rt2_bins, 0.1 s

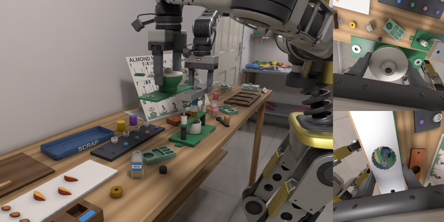R 363 2 994, 0 0 -100, 96 -27 0, 58. L 409 270 1076, 0 0 -100, -27 -96 0, 76. Base. Camera 231 891 1193, 27 -91 -31, -96 -28 0

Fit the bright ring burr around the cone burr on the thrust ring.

0 128 128 125 129 129 128 145 128 128 128 128 128 128 103 128 128 128
